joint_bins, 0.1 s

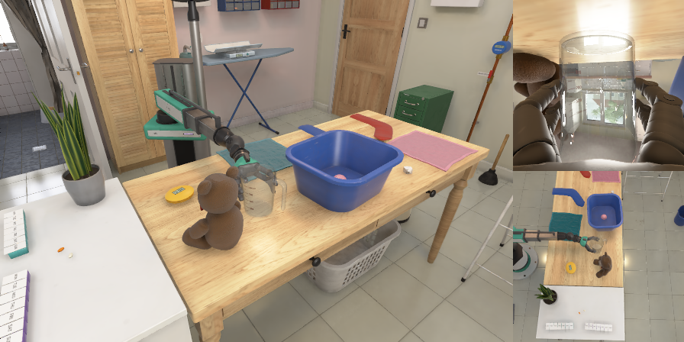R joints -40 96 137 -42 -21 -46, 813 556 44, 87 41 -26, -43 90 0, 100, tips 18 -59 147, 18 57 147, -18 60 147, -18 -61 147. Torso joints 559. Camera 1659 624 614, -86 -7 -50, -8 100 -1

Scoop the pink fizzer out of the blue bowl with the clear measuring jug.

128 128 128 128 128 128 171 128 128 128 128 128 128 128 128 128 128 128 128 136
